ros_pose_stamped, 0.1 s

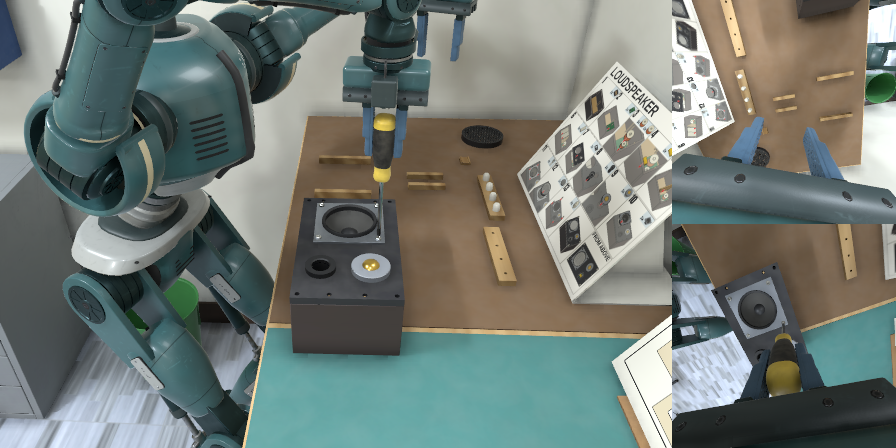R 395 -27 280, 0 1 -100, 97 23 0, 29. L 386 313 310, 1 -1 -100, -100 6 -1, 52. Base. Camera 610 -732 656, -31 76 -57, 93 38 0
right_pose: {position: {x: 0.3953, y: -0.0271, z: 0.2797}, orientation: {x: -0.622, y: -0.783, z: -0.004, w: 0.002}}
right_gripper: {position: 0.0294}
left_pose: {position: {x: 0.3856, y: 0.3132, z: 0.3101}, orientation: {x: -0.685, y: 0.729, z: -0.007, w: 0.001}}
left_gripper: {position: 0.0519}
base: {forward: 0.0000, left: 0.0000, turn_left: 0.000}

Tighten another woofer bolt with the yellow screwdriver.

right_pose: {position: {x: 0.3961, y: -0.0272, z: 0.2817}, orientation: {x: -0.622, y: -0.783, z: -0.005, w: 0.002}}
right_gripper: {position: 0.0000}
left_pose: {position: {x: 0.3857, y: 0.3134, z: 0.3097}, orientation: {x: -0.685, y: 0.729, z: -0.007, w: 0.001}}
base: {forward: 0.0001, left: -0.0001, turn_left: 0.000}
